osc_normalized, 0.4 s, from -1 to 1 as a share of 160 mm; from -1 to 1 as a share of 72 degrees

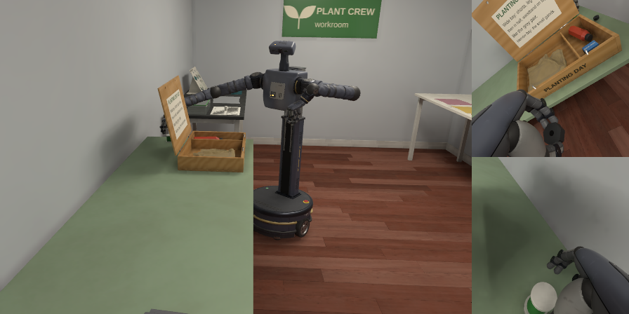R 732 -467 870, 18 24 -95, 98 -8 17, 75, tips 15 1 124, 24 92 125, 6 92 125, -10 40 66, -22 39 59. L 441 351 1042, 0 0 -100, -71 70 0, 26, tips 15 -26 124, 23 -66 125, 6 -67 125, -10 -43 56, -22 -42 51. Base. Camera 2333 1562 1588, -71 -62 -33, -66 75 2

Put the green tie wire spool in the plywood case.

[0.001, 0.000, -0.168, 0.000, 0.000, 0.000, -0.57, 0.000, 0.000, 0.000, 0.000, 0.000, 0.000, 0.000, 0.000, 0.000, 0.000, 0.000, 0.000, 0.000, 0.000, 0.000, 0.000, 0.000, 0.000, 0.000, 0.000, 0.000, 0.78, 0.000, 0.000, 0.000, 0.000, 0.000, 0.000, 0.000, 0.000, 0.000, 0.000, 0.000, 0.000, 0.000, 0.000, 0.000, 0.000, 0.000, 0.000]
